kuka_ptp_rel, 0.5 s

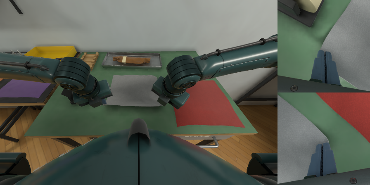R joints 104 36 -103 135 79 -81 139, 347 -102 880, 27 -1 -96, -61 -77 -17, 2. L joints 104 48 -105 139 76 -81 114, 348 154 878, 29 1 -96, 36 -93 10, 1. Torso joints 304. Base. Head 0 50. Camera 106 0 1228, 64 0 -77, 0 -100 0

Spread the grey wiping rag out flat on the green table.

R: PTP_REL {A1 -4.37, A2 -0.72, A3 -2.17, A4 3.55, A5 -1.95, A6 0.86, A7 6.35}
R: GRIP(0.0)
L: PTP_REL {A1 -4.44, A2 -0.60, A3 -2.46, A4 3.57, A5 -2.28, A6 0.61, A7 4.63}
